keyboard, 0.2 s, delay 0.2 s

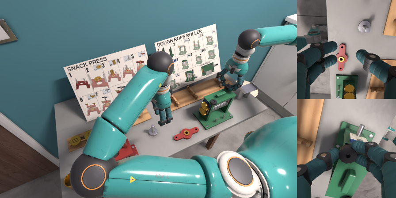R 354 559 556, 0 100 0, 74 0 -68, 19, tips 0 -19 146, 12 15 147, -12 19 147. L 20 504 351, 0 100 -1, -41 1 91, 28, tips 0 23 145, 12 -22 147, -12 -22 147. Base. Camera 726, -4 75 66, 100 5 0

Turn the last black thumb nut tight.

R> d1 e24 x18 index 0 -2 -1 middle 0 -1 0
